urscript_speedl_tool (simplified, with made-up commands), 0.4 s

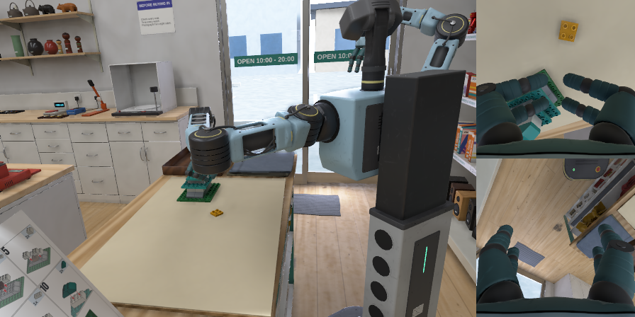R 512 92 1365, 0 100 0, -89 0 -46, 112, tips 19 -66 131, 19 66 131, -19 66 131, -19 -66 131. L -133 411 1022, -1 100 1, -64 0 -76, 16, tips 19 16 109, 19 -16 109, -19 -16 109, -19 16 109. Base. Camera 518, -2 31 95, 100 6 0

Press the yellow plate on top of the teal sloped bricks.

right: speedl(in_tool([0.000, 0.000, 0.000, 0.00, 0.00, 0.00]), a=5)
right: rq_move(0)
right: set_thumb([0.000, 0.000, 0.000])
right: set_index([0.000, 0.000, 0.000])
right: set_middle([0.000, 0.000, 0.000])
right: set_ring([0.000, 0.000, 0.000])
left: speedl(in_tool([0.082, 0.034, 0.127, -0.01, 0.00, 0.31]), a=5)
left: rq_move(219)
left: set_thumb([0.000, 0.000, 0.000])
left: set_index([0.000, 0.000, 0.000])
left: set_middle([0.000, 0.000, 0.000])
left: set_ring([0.000, 0.000, 0.000])
set_base([0.000, 0.000, 0.000])
